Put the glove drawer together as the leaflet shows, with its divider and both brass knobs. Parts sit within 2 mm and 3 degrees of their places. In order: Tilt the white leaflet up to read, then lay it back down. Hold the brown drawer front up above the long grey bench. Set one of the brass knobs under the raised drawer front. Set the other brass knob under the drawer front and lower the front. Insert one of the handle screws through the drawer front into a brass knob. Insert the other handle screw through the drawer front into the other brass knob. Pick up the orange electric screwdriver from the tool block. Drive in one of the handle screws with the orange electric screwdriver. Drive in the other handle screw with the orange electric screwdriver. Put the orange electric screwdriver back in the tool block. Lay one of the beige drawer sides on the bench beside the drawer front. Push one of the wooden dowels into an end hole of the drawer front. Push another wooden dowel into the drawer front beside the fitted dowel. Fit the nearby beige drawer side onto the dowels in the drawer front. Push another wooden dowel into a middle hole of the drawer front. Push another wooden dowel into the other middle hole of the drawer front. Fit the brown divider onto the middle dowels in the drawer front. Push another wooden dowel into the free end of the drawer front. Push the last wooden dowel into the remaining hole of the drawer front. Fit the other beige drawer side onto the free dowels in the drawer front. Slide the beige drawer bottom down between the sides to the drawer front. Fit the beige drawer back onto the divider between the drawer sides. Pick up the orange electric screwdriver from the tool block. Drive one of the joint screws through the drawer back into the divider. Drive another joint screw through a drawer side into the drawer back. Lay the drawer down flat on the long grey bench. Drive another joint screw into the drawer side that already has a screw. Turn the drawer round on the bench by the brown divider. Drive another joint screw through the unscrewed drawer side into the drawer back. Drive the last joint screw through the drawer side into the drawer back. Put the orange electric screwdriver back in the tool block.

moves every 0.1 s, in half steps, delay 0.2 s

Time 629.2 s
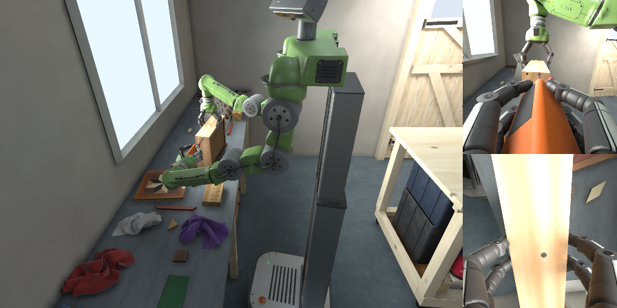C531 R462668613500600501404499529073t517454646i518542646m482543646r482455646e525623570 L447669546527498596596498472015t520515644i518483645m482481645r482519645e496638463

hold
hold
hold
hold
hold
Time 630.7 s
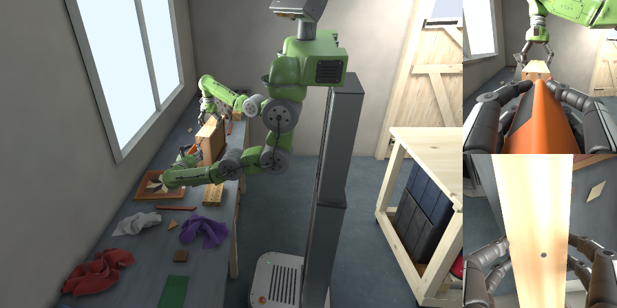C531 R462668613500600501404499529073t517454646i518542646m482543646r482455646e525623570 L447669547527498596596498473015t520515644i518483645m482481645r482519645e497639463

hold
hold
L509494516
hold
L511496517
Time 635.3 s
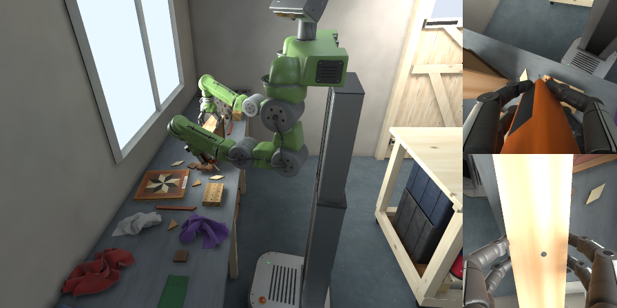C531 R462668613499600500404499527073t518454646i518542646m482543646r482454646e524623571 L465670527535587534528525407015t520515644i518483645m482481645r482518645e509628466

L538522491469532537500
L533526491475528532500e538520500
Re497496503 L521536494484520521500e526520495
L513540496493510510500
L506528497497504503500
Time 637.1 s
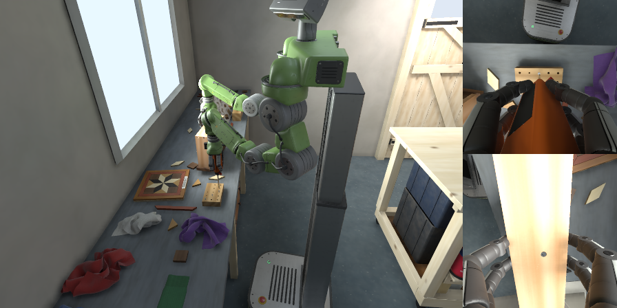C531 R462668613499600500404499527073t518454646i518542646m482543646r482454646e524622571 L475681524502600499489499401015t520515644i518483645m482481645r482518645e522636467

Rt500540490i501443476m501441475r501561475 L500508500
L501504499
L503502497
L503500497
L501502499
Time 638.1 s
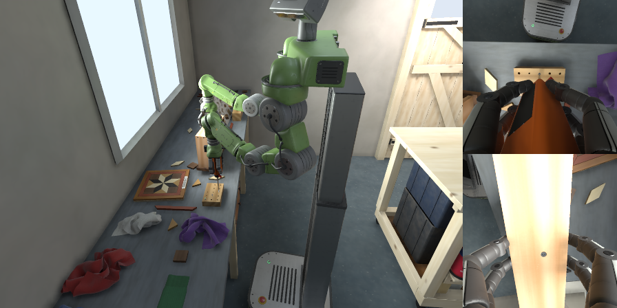C531 R462668613499600500404499527073t518454646i518542646m482543646r482454646e524622571 L474686524502600499489499401015t520515644i518483645m482481645r482518645e522638467

L500500497500500500500
hold
L503500500
hold
L504496499
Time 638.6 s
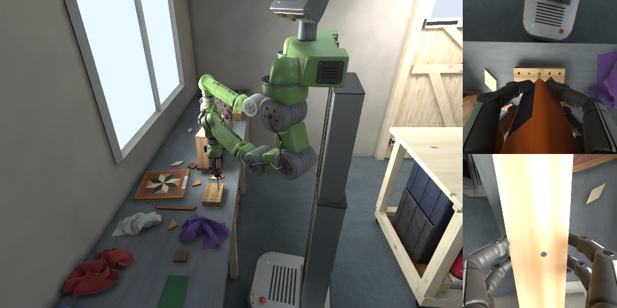C531 R462668614499600500404499527073t518454646i518542646m482543646r482454646e524623571 L474686524502600499489499401015t520515644i518483645m482481645r482518645e522638467

L504496496
L504496496
hold
L502496496
L500496497
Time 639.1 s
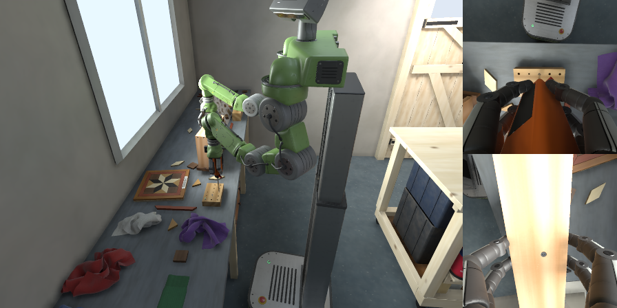C531 R462668614499600500404499527073t518454646i518542646m482543646r482454646e524622571 L474686524502600499489499401015t520515644i518483645m482481645r482518645e522638466

hold
hold
L501498499
hold
L501500499
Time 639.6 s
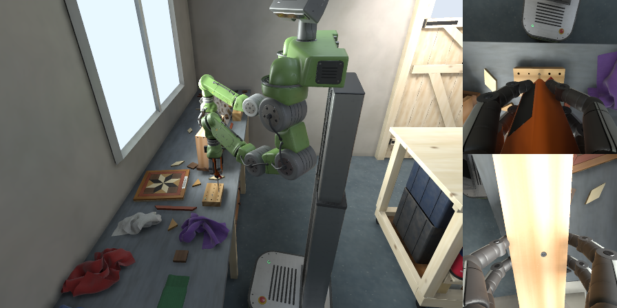C531 R462668614499600500404499527073t518454646i518542646m482543646r482454646e524622571 L474686524502600499489499401015t520515644i518483645m482481645r482518645e522638466

L503500497
Ri501443476m501441475r501561475
Ri501443476m501441475r501561475
Ri501443476m501441475r501561475
Ri501443476m501441475r501561475
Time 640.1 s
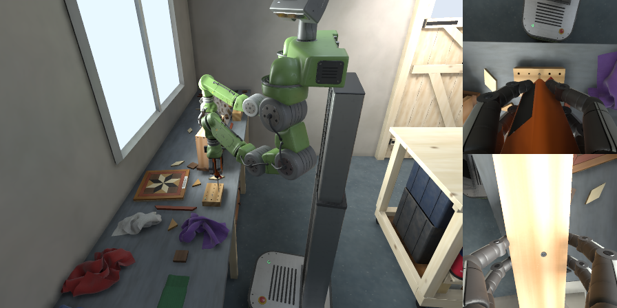C531 R462668614499600500404499527073t518454646i518542646m482543646r482454646e524622571 L474686524502600499489499401015t520515644i518483645m482481645r482518645e522638467

Ri501443476m501441475r501561475
Ri501443476m501441475r501561475
Ri501443476m501441475r501561475
Ri501443476m501441475r501561475
Ri501443476m501441475r501561475 L501496499
Ri501443476m501441475r501561475 L501490499
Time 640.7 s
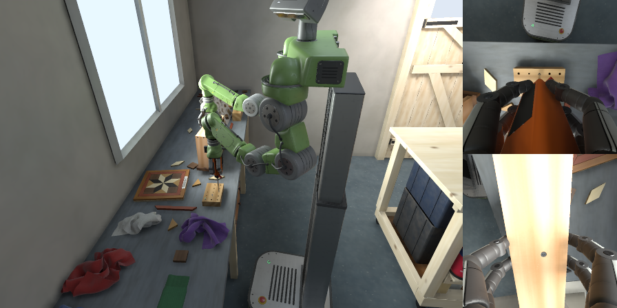C531 R462668614499600500404499527073t518454646i518542646m482543646r482454646e524622571 L474686524502600499489499401015t520515644i518483645m482481645r482518645e522638466

Ri501443476m501441475r501561475 L501486499
Ri501443476m501441475r501561475 L501482499
Ri501443476m501441475r501561475 L503478497
Ri501443476m501441475r501561475 L503472497
Ri501443476m501441475r501561475 L503470497
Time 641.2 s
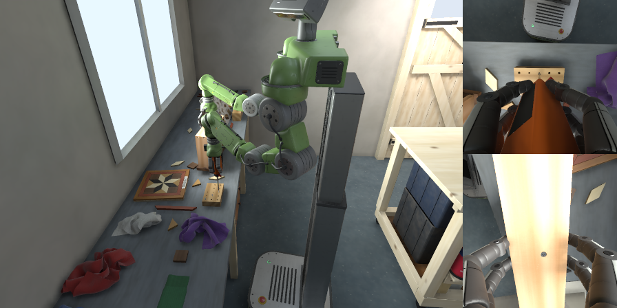C531 R462668614500600500404500527073t518454646i518542646m482543646r482454646e524622571 L474684524502600499489499401015t520515644i518483645m482481645r482518645e522637467

Ri501443476m501441475r501561475 L501470499
Ri501443476m501441475r501561475 L501466499
Ri501443476m501441475r501561475 L499464499503498497500
Ri501443476m501441475r501561475 L490470498507492490500
Ri501443476m501441475r501561475 L480476499513484482500
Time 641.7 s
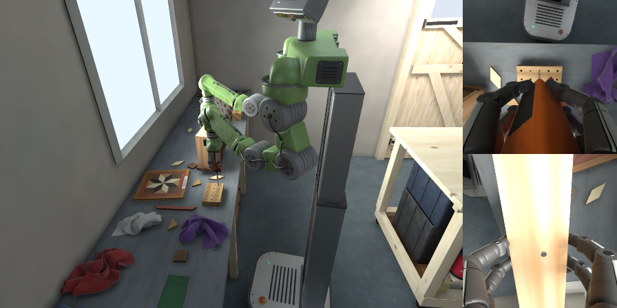C531 R462668614499600500404499527073t518454646i518542646m482543646r482454646e524622571 L474677524502600499489499401015t520515644i518483645m482481645r482518645e522633467

Ri501443476m501441475r501561475 L470478498521476475500
Ri501443476m501441475r501561475 L463478499525472471500
Ri501443476m501441475r501561475 L462482500527472467500
Ri501443476m501441475r501561475 L462486500527472467500
Ri501443476m501441475r501561475 L462492500525472465500
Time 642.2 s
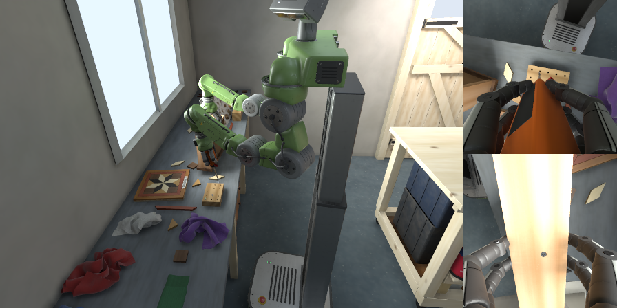C531 R462668614499600500404499527073t518454646i518542646m482543646r482454646e524622571 L468671525520596517509515402015t520515644i518483645m482481645r482518645e515628467

Ri501443476m501441475r501561475 L465496500527472464500
Ri501443476m501441475r501561475 L465498500527472464500
Ri501443476m501441475r501561475 L463500499527472464500
Ri501443476m501441475r501561475 L463500499525472465500
Ri501443476m501441475r501561475e494496503 L465502497525472465500e459514486
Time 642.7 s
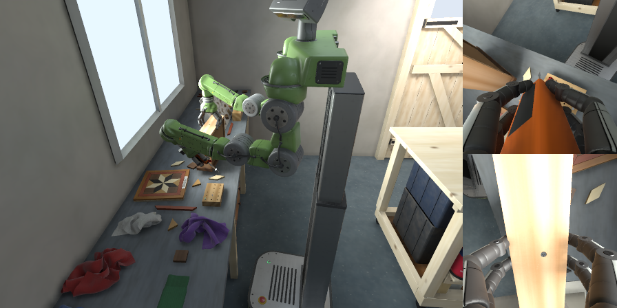C531 R462668614499600500404499527073t518454646i518542646m482543646r482454646e524622571 L458670527542578546540529413015t520515644i518483645m482481645r482518645e503624465

Ri501443476m501441475r501561475 L466502499525470465500
Ri501443476m501441475r501561475 L466502499524470464500
Ri502443476m501441475r501561475 L467500500525472465500
Ri502443476m501441475r501561475 L469500499525472465500
Ri502443476m501441475r502561475 L469500499525470465500
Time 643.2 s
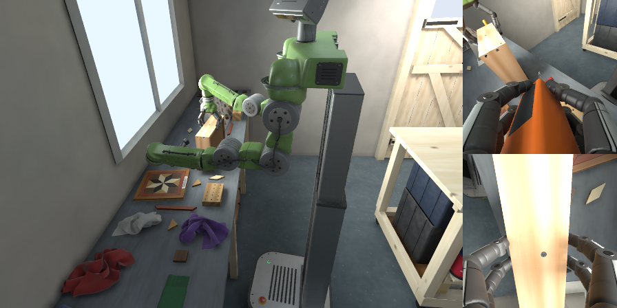C531 R462668614499600500404499527073t518454646i518542646m482543646r482454646e524622571 L448670528548550572570528434015t520515644i518483645m482481645r482518645e493627462

Ri502443476m502441475r502561475 L467500500524470464500
Ri502443476m502441475r502561475 L467502500525472463500
Ri502443476m502441475r502561475 L467502500524474464500
Ri502443476m502441475r502561475 L473502501522476468500
Ri502443476m502441475r502561475 L480502502518480475500
